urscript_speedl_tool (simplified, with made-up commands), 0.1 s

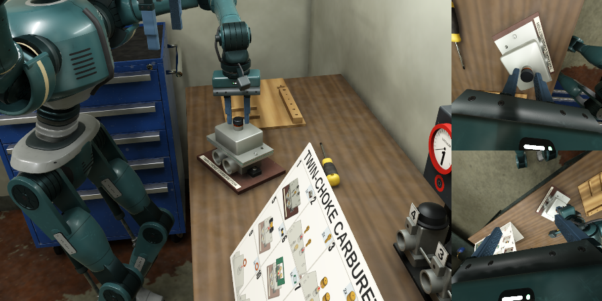R -130 263 842, 0 100 0, 26 0 96, 110. L 4 526 968, 0 100 2, -100 0 5, 31. Base. Camera 674, -3 54 84, 100 5 0

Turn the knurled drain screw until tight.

right: speedl(in_tool([0.000, 0.000, 0.000, 0.00, 0.00, 0.00]), a=5)
right: rq_move(0)
left: speedl(in_tool([-0.001, -0.001, 0.004, -0.03, 0.07, -2.02]), a=5)
left: rq_move(182)
set_base([0.000, 0.000, 0.00])
